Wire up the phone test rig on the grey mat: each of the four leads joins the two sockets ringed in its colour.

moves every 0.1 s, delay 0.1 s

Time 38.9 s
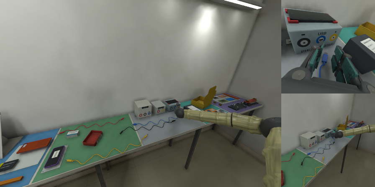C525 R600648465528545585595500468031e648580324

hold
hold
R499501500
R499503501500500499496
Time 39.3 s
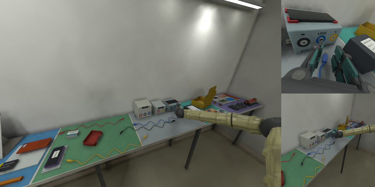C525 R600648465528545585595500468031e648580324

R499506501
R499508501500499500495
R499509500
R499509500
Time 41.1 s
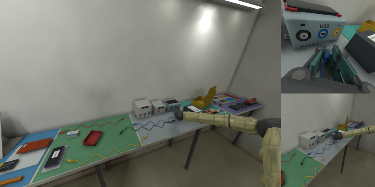C525 R599654465528544585595500469016e647582325

R501471496496493500500
R504472492492488501500
R506477490489483502500
R507484488491478502500
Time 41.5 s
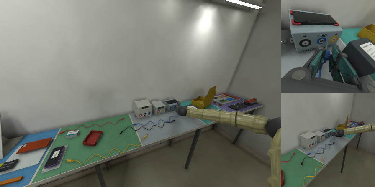C525 R600644464519550584598499478016e651577320

R507490487495476502500
R507498488502477502500
R507505489507479502500
R506508490509482501500
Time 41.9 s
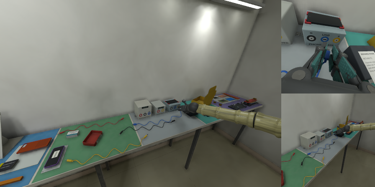C525 R603640459491556582599501511016e659575307

R505508492508485501500
R503506495505490501500
R500503497503494501500
R498500498502497500500
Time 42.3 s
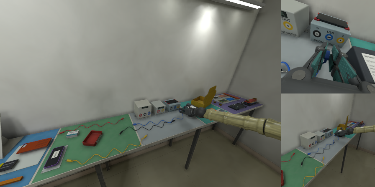C525 R605643455472546584595500532016e662576301

hold
hold
hold
hold
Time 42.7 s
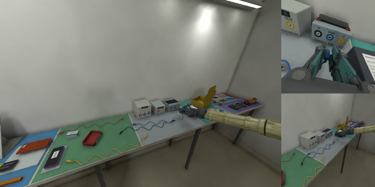C525 R605643455469545584594500535016e662576300

hold
hold
R500501500
R500501500
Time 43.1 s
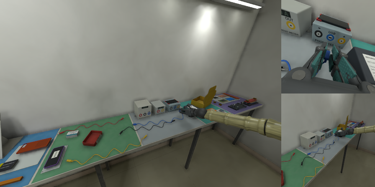C525 R605643455469545584594500535016e663576301

hold
R500500500
hold
hold
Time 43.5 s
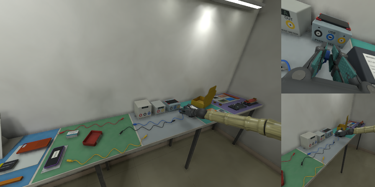C525 R605644455469545584594500534016e663576301

R497499503
R495499508500499500500
R493499516
R491498521500499500500
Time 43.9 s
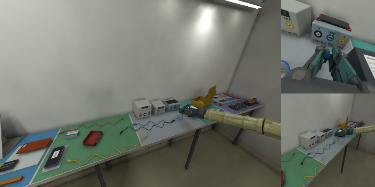C525 R604644457469545584594500535016e661575303

R491498522500498500500
R492497521
R494497516
R495499511
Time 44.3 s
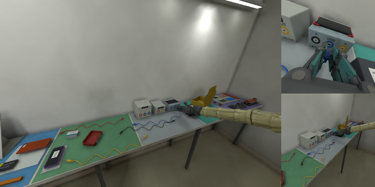C525 R601643466466544583593500537016e654567314

R497499508
R498500506
R497500505
R497499504
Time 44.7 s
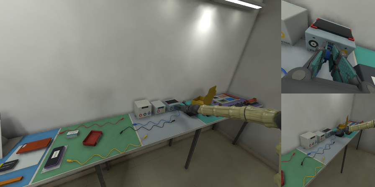C525 R600643470467545583593500537016e650565318

R498498503501500500500
R498498503
hold
hold
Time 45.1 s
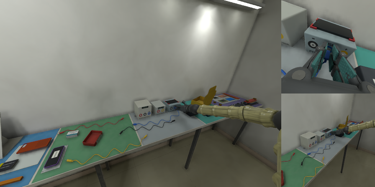C525 R600643471467544583593500537016e650566319

R497498504
R496498507
R495499508502500501500
R495499509503499501500
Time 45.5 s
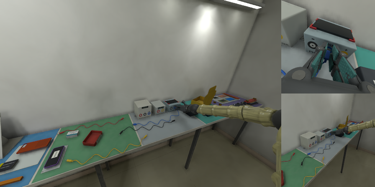C525 R600643472467545583593500537016e649565321

R496499508503499501500
R495499510503500501500
hold
R495499509
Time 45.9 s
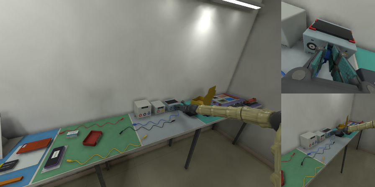C525 R599644474467543584593500537016e649569321

R497499504500499500500
R499498499499499499500
R500498497
hold
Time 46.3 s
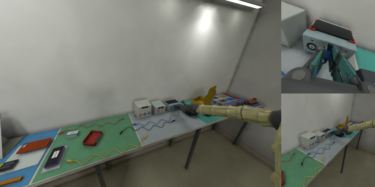C525 R599643473467544583593500537016e648566320

hold
R499498498500500500513
hold
R500495494499499500500
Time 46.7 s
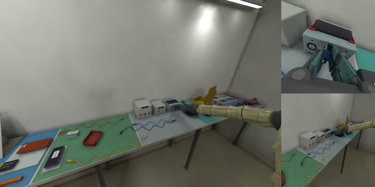C525 R599643473467544584593499537018e649566320

R500493491498499500500
R497488487497498499500
R495488482496497497500
R491485480496496497500e481450500
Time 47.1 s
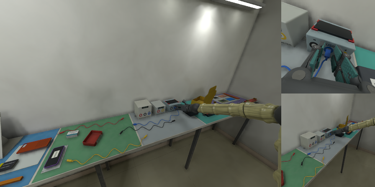C525 R599641469466546582592500538029e647556320

R475489473495490496503e470444505
R457491467494484495503e458438511
R447494466494481495500
R444498467494480495500
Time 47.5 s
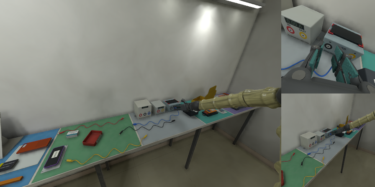C525 R589636458457553573586498551032e636534321

R442501468494480496500
R442502470495479497500
R441504472496479498500
R439505474497479499500
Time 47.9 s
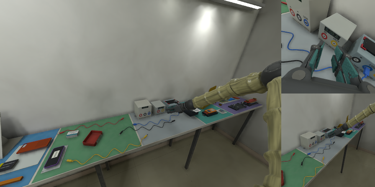C525 R566636445442561555568498574032e619519327

R438506477498479500500
R438507478499479502500
R437510480499479504500
R437511483500479505500
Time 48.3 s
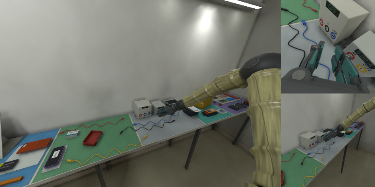C525 R541638435429562533543500590032e607517335

R437512485501480506500
R437513486501480507500
R437513487501480508500
R439513488501481508500
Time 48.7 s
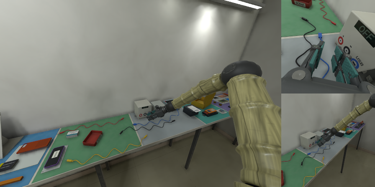C525 R514643429418556511514502599032e596525346

R447512490501483507500e470527524
R457509491501486506500e474523519
R470506493501491505500e482517513
R482504496500495503500e490511507
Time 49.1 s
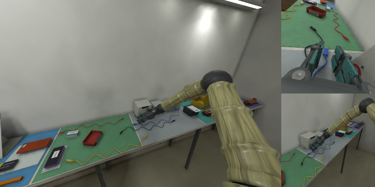C525 R492648425412547490489501599032e584536356

R492501498e496505503
hold
R500499500
hold
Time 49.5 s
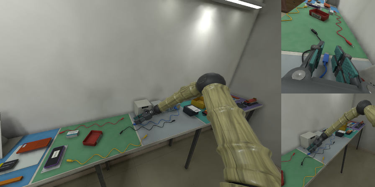C525 R488649424412545486485500599032e581538358

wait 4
R500500500
hold
hold
R500499500
R500501500501500500497
